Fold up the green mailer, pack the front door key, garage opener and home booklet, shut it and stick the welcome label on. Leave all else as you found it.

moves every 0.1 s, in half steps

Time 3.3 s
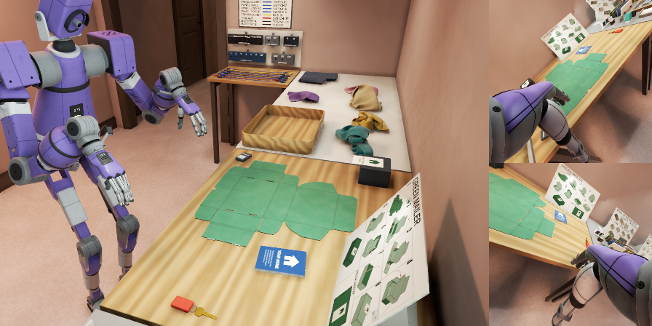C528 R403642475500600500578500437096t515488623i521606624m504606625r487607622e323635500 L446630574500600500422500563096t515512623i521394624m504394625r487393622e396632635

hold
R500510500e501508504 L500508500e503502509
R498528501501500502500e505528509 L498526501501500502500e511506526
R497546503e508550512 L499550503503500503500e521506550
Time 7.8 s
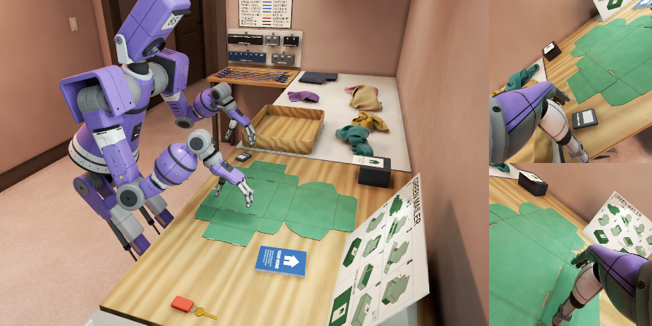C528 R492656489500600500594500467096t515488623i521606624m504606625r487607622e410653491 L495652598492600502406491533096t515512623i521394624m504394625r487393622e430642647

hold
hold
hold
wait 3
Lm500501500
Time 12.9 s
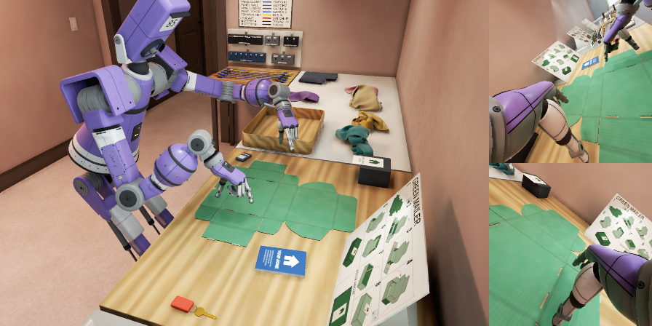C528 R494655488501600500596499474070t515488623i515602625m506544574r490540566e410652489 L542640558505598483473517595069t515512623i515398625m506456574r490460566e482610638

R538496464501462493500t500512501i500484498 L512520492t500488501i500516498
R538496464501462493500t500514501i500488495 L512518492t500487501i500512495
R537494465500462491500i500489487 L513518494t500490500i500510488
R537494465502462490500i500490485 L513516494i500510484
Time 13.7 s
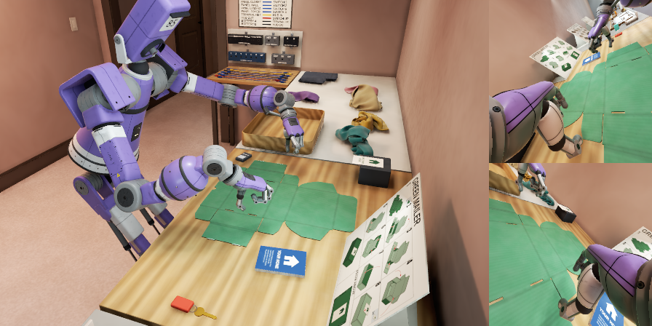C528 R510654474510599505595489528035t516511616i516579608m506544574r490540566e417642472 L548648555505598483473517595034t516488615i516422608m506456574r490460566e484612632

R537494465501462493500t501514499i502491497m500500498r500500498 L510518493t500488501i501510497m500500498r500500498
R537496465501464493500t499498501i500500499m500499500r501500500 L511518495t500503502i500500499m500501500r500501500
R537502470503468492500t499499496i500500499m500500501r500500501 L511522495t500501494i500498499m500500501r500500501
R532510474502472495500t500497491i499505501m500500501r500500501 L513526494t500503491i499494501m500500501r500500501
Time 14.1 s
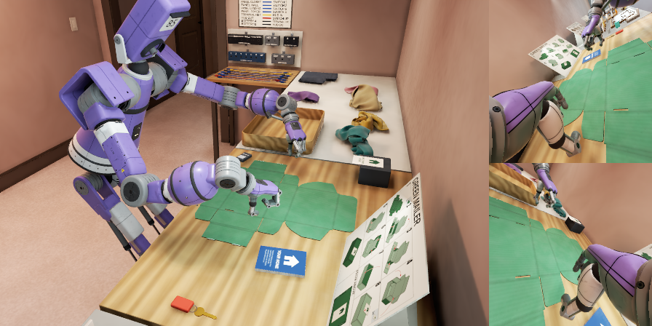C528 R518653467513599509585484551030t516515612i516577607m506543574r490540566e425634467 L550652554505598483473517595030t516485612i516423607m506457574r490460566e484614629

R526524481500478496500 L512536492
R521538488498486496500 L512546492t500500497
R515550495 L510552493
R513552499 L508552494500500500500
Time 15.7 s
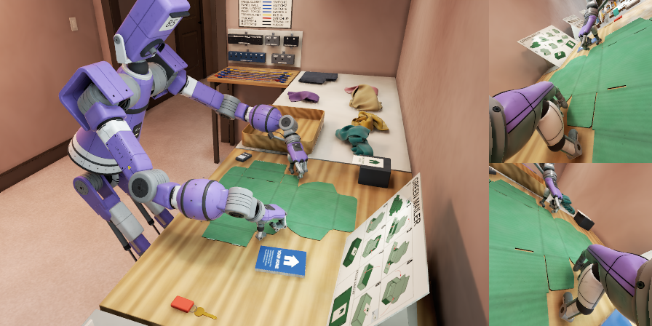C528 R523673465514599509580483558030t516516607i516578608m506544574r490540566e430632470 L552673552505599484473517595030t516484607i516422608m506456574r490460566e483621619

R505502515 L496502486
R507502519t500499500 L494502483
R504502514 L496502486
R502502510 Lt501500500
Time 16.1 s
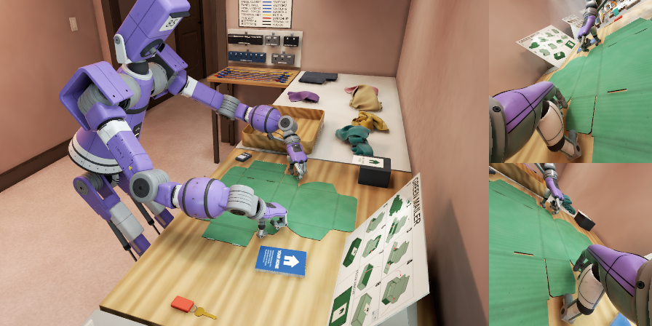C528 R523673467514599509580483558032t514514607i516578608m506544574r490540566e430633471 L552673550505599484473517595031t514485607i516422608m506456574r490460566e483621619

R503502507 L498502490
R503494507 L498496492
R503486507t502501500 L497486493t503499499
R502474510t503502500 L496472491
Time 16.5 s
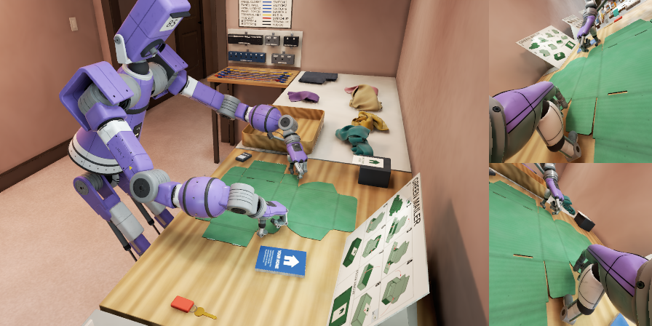C528 R524671468514599509580483558033t514514608i516578608m506544574r490540566e431633471 L552671549505599484473517595032t514486608i516422608m506456574r490460566e483621619

R504462514 L494462487t504498499e507484510
R508454521t504503499 L492454479t504498498e511482508
R510450531t505503498 L489452468t504497498e510484502
R515452546t505504498 L483452455
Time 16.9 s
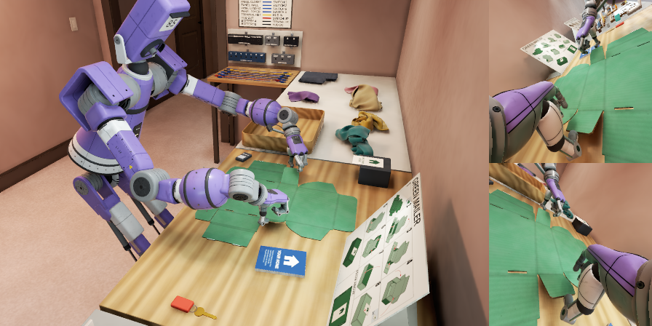C528 R525661471514599509580483558031t514515607i516578608m506544574r490540566e431632470 L550661546505599484473517595031t515485607i516422608m506456574r490460566e485618621

R521458559 L479458441
R523478569503500501500t505502499 L476478430
R524498564 L476496430
R512508530 L480508439t502502500
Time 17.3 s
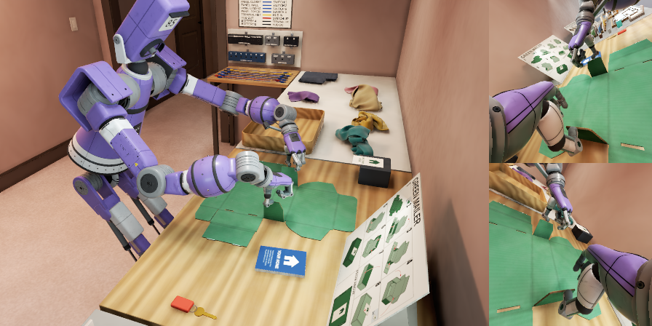C528 R529655483514599510580483558027t518520606i516578608m506544574r490540566e435631474 L546655533505599483473517595026t517481606i516422608m506456574r490460566e487616616

R498514492t502497501 L483516450t501503501
R501524502502506499500t500496501 L482524449500494500500t500504501
R514536533502512499500t499495501 L483532444498486501500t499505501
R519554551500520500500t498494501e489526529 L488536446498480501500
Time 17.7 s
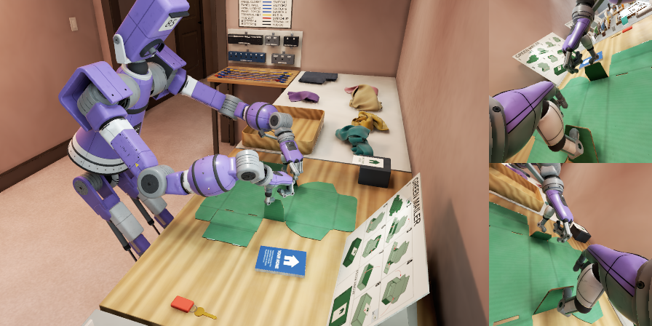C528 R530658486514599509583483553028t519518606i516578608m506544574r490540566e435632476 L542659522505598484467517593030t518484607i516422608m506456574r490460566e487619610

R520570542499526503500t497492502e482528524 L492544455500474500500t499502500
R517544532501526497500t498496501e486518513 L495540465499476498500
R509534524501520497500t498499500e487514506 L493534475499480498500t499501500
R506518513499512498500e492506502 L498520486499488498500t499501500
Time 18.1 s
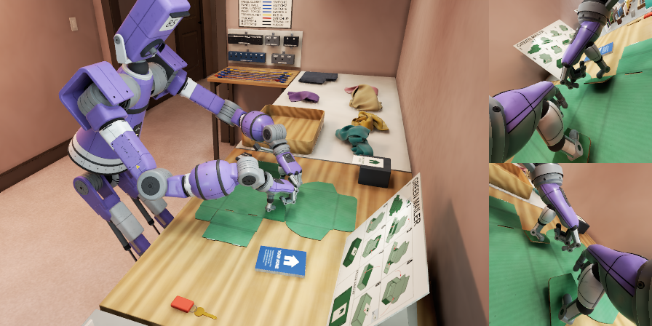C528 R533667492515599507591483539033t516513608i516578608m506544574r490540566e433636479 L541667515508598485453517587032t517486607i516422608m506456574r490460566e485623605

R502504504500502500500 L501506497500496500500
R496472491500490500500t500501499 L503474512500508500500t499500499
R487444477500482500500 L505444529500518500500
R478424457499476498500t500501499 L509422547500526500500t499499499
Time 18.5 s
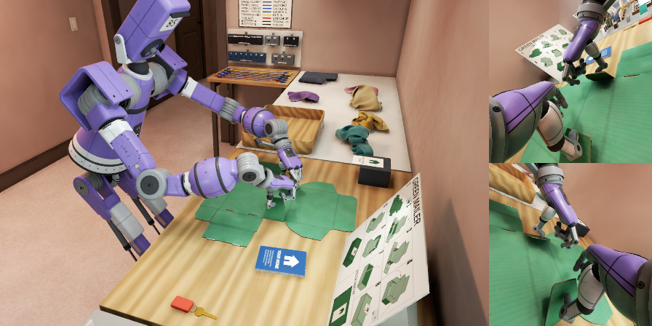C528 R532660489515599507587483546031t515515607i516578608m506544574r490540566e433634476 L542660519507598484460518590031t516485607i516422608m506456574r490460566e486621607

R465424446502474499500t500501500 L506422564500526500500t500499500
R447440448502478499500 L490438573500522500500
R428462461501484502500 L468462577500516500500e491482579
R411486476 L445486577
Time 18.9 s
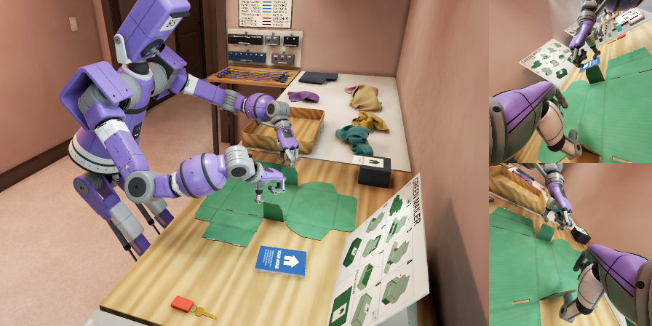C528 R520649480515598510580483557031t515516607i516578608m506544574r490540566e428631466 L538649534506598483472518594030t516484607i516422608m506456574r490460566e486616620

R398500482 L431502579
R393510489 L425510575
R391512489 L422512574
R395522492 L421522571
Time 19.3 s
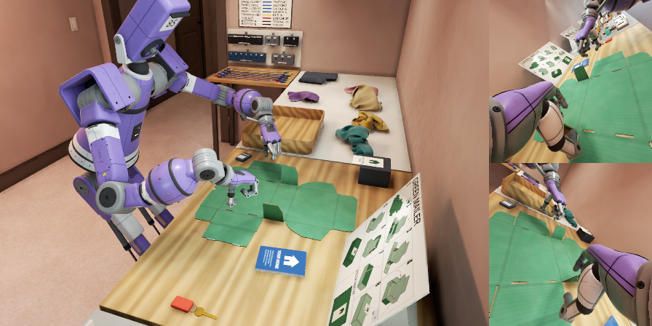C528 R498651477515598510580483558030t515516607i516578608m506544574r490540566e409637460 L523651549506598483473518594030t516484607i516422608m506456574r490460566e477615640

R398534495 L421534566
R405546500 L423546558
R407556504e394518515 L424556555
R409562508 L425562551501502502500
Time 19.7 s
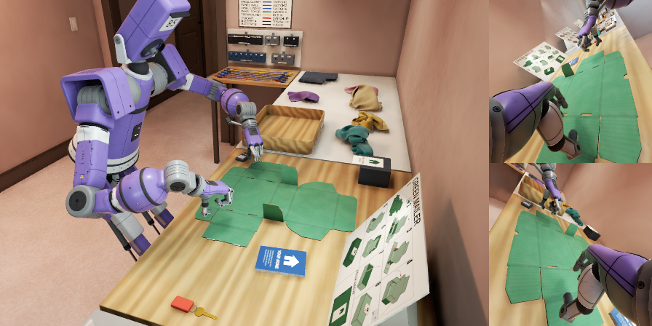C528 R478661477514598510580482557030t515516607i516578608m506544574r490540566e387640460 L507661561505598483473518595030t516484607i516422608m506456574r490460566e465612656

R416560509 L429560547
R449538504 L456536528
R480516500
L500502500
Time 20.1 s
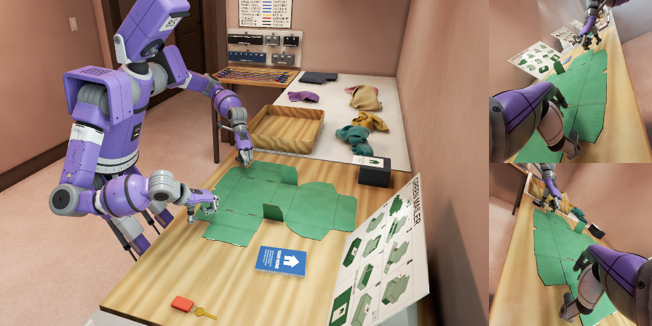C528 R469667478514598510580483557030t515516607i516578608m506544574r490540566e373641463 L499667566505598483473518595030t516484607i516422608m506456574r490460566e459608662

hold
R501502502 L501502502
R504512509 L503512505
R508522516 L505522511
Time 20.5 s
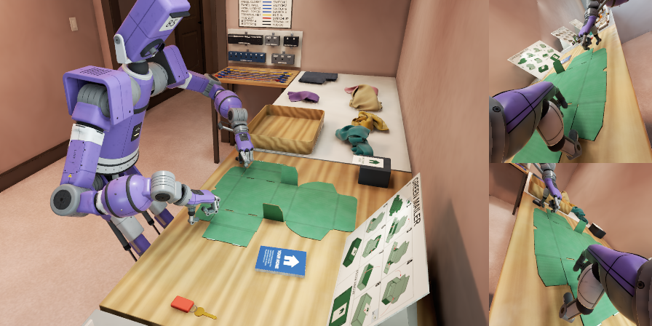C528 R469669479514599510580483558030t515516607i516578608m506544574r490540566e374641463 L499669567505598483473517595030t516484607i516422608m506456574r490460566e459609662

R509528520500498500500 L504528514500498500500
R509526520 L504526514
R509516518 L501516502
R507506519 L498508490
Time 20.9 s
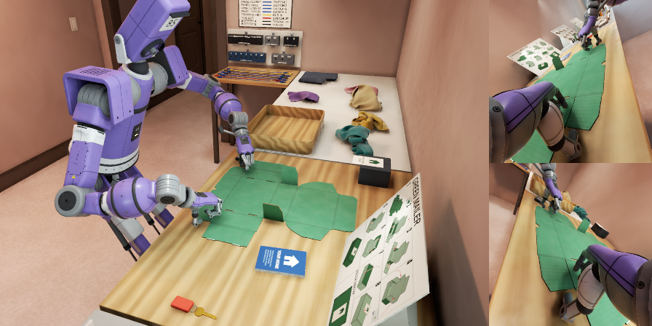C528 R471673483514599510579483558030t515516607i516578608m506544574r490540566e375643466 L500673568505598483472517594030t515484607i516422608m506456574r490460566e458609662

R505502515 L495504485
R503502512t501500500 L495502485
R504502509t501500500 Lt501500500
R503500507
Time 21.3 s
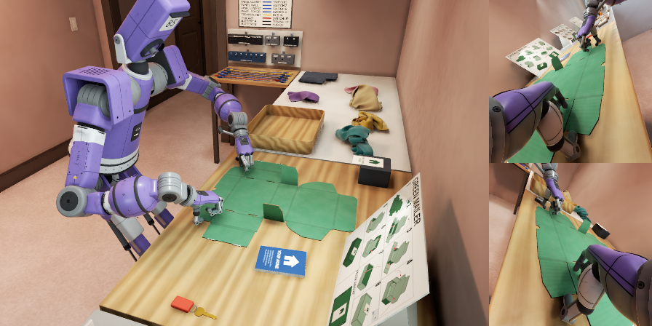C528 R472673485513599510579483558032t514514608i516578608m506544574r490540566e376644466 L500673567505599484472517595032t513486608i516422608m506456574r490460566e458611661

R503494507t503501499 L497496493t503499499
R502486508 L497486493t504498499
R502474508t504502499 L496472491
R503464512t504503499 L494462487t505497499e509486500
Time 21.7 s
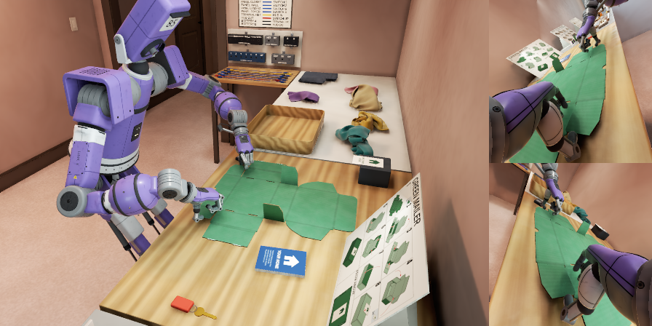C528 R472669485513599510579483559032t513514608i516578608m506544574r490540566e377643466 L499669566505599484473517595032t513486608i516422608m506456574r490460566e459610661

R505454520t505503498 L492454479
R510450531 L489450468t506497498
R515452546t506504498e532510507 L483450455t506496498
R518460558 L479458441
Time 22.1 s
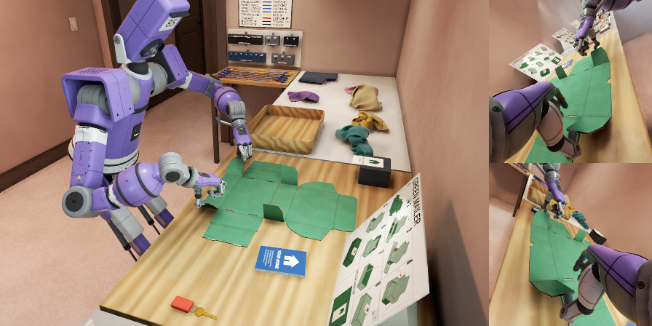C528 R474658491514599509579483559029t515517607i516578608m506544574r490540566e382643464 L497658560505599484473517595029t515484607i516422608m506456574r490460566e461608660

R523478567 L477478431
R523498569502502499500 L478500429t505500499
R523518569502506499500t502498501 L477520431498494501500t503502500
R525534561502512499500t501495501 L482536438500486500500t501504501
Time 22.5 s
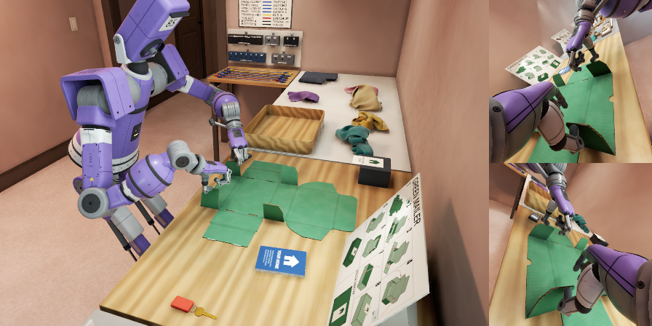C528 R479657505513599509581484556027t519520606i516578608m506544574r490540566e390647469 L493658547505599484470517594027t520481606i516422608m506456574r490460566e466618651

R522546552502520499500t499493502 L485544445498478501500t499506501
R518542542501526497500t499496501 L489540454497474499500t498504501
R513540532499526498500t498497500 L491540467499476498500
R510534522500520500500t498498500 L495534476499480498500t498502500
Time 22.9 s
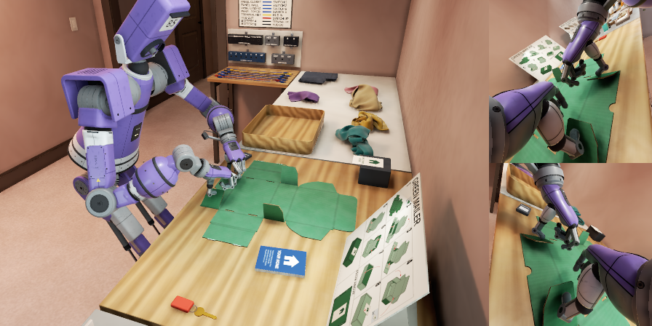C528 R482666513515599507589483542032t518515607i516578608m506544574r490540566e389652480 L491666538507599484455517588031t518485607i516422608m506456574r490460566e463631641

R508522512500512500500 L498520486500488500500t498502500
R504506503500504500500t499499500 L500504496500496500500t498501500
R495472489499492498500t499500500 L503472512499508498500
R488442475499480498500e518484458 L506444526499518498500
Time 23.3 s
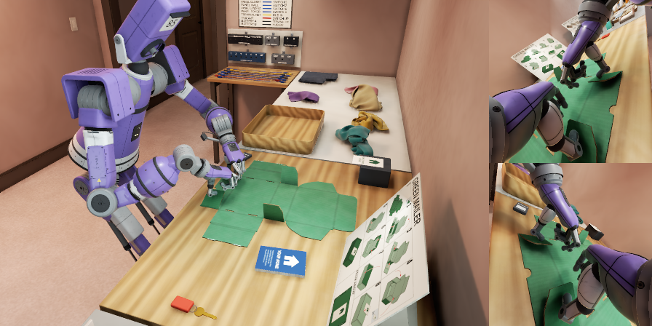C528 R482664512516598507589483543032t516514607i516578608m506544574r490540566e389653482 L491664538508598484455518588032t516486607i516422608m506456574r490460566e462633639

R482422458500474500500 L511422546500526500500
R477422442501472502500t500501500 L517420560501528502500t500499500
R485440425501476502500 L535440570501524502500
R495464410500480500500 L552464573500520500500
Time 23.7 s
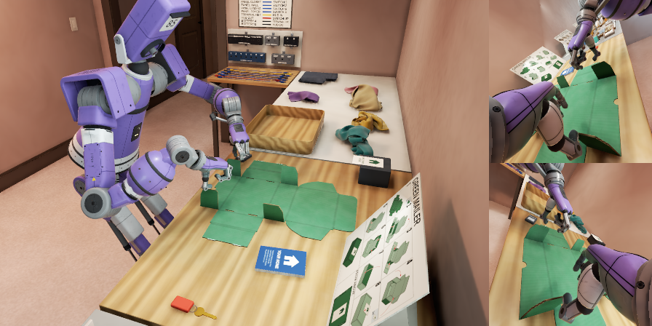C528 R479650499514599510580483558031t516515607i516578608m506544574r490540566e393646468 L496650551505599484472517594031t516485607i516422608m506456574r490460566e467616651

R508490399500486500500e498468453 L568488574500514500500
R514504394501490502500e501472464 L577504574500510500500
R516514393501492502500e505474469 L580514575500508500500
R517522395500492500500 L578522572500510500500
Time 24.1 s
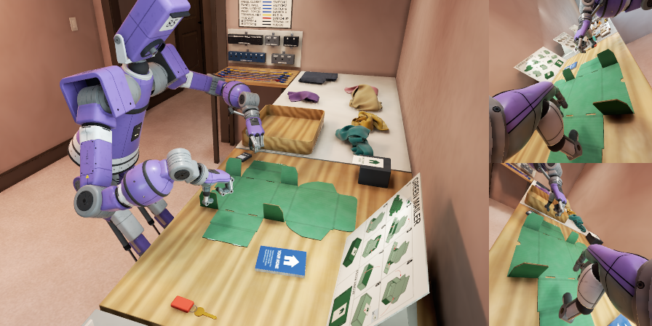C528 R482651478513598512575483564031t516515607i516578608m506544574r490540566e393640459 L512651567504598483479517596031t516485607i516422608m506456574r490460566e465607658

R518540403500490500500 L572540563500510500500
R520554411498488501500 L570556555500512500500
R522570421498488501500 L568572550501512502500
R522572430497490499500 L561572544500512500500
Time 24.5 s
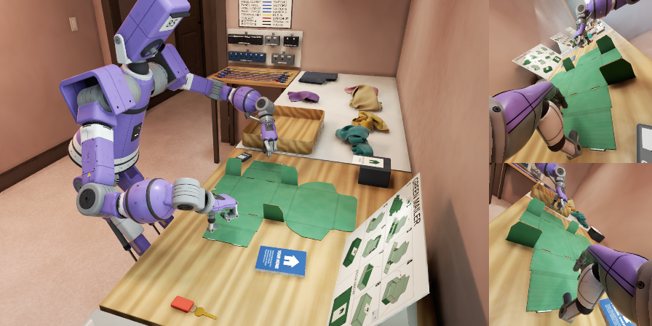C528 R486663460512598513570482570031t516515607i516578608m506544574r490540566e397636456 L526663578501598482487518598031t516485607i516422608m506456574r490460566e466611655

R514548456499494498500 L538548529
R505518482
R499502498498500501500
L498500501502500499500
